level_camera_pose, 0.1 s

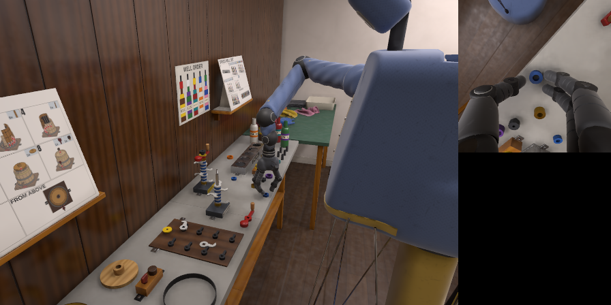R 177 696 1289, -2 100 -1, -95 -2 -31, 32, tips 0 -28 176, 15 27 178, -15 26 178. Base. Camera 736, 0 36 93, 100 1 0
R544674572498600499405498469032t500500500i500500500m500500500 B500500500

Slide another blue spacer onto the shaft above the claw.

R544677572498600499406498467033t500499500
